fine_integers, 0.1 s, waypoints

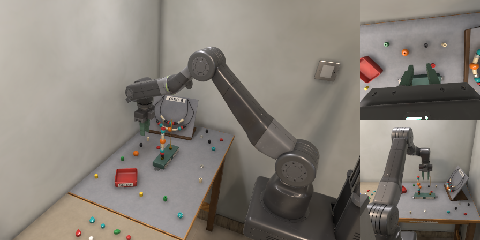R 714 -152 114, -1 0 -100, 0 -100 0, 31. Base. Camera 162 775 748, 33 -82 -47, -91 -40 5
71407,-15160,11441,-31386,-77,114,3149,0,0,0

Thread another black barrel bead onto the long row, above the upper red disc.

73954,-16772,7832,-31444,-67,-119,3149,49,31,6
